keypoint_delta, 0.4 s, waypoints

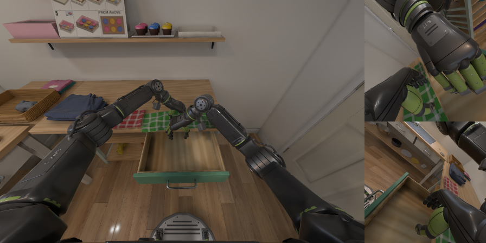R -19 484 367, 0 100 0, -100 0 -1, 54, tips 15 12 124, 21 81 125, 4 82 125, -13 82 122, -27 84 109. L -21 482 480, 0 100 1, -100 0 -2, 54, tips 15 -12 125, 21 -81 126, 4 -81 125, -13 -82 122, -27 -84 109. Base. Head 0 46. Camera 1431, 0 72 70, 100 0 0

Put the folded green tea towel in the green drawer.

R499501504505500499496500499r500500500l500500500 L500502504495500499504500499t500500500i500500500m500499500r500500500l500501500 B583503500
